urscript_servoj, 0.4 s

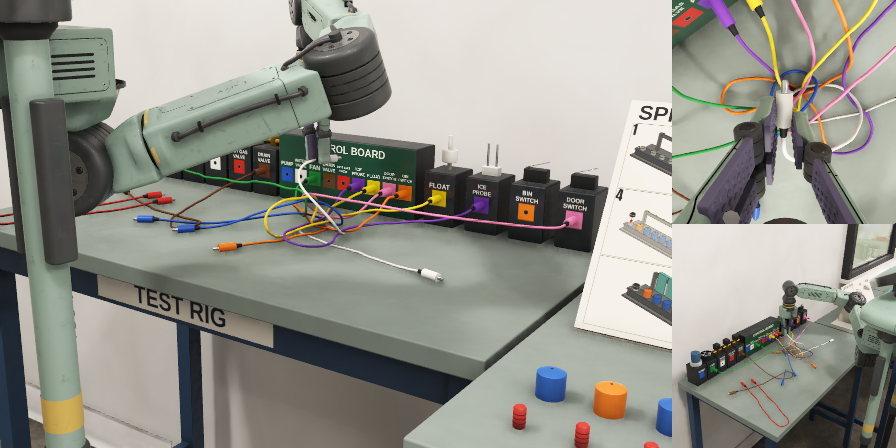R joints 51 108 -74 103 107 -100 79, 702 22 131, 6 -3 -100, -40 -92 1, 11. Torso joints 619. Base. Camera -339 -953 394, 72 65 -26, 67 -74 1
servoj([0.8949, 1.8811, -1.2918, 1.7972, 1.8722, -1.7522, 1.3810])
rq_move(231)
set_torso([0.619])
set_base([0.000, 0.000, 0.0000])

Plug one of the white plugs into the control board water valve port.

servoj([0.6618, 1.8294, -1.3593, 1.7369, 1.8047, -1.6999, 1.1542])
rq_move(254)
set_base([0.000, 0.000, 0.0005])
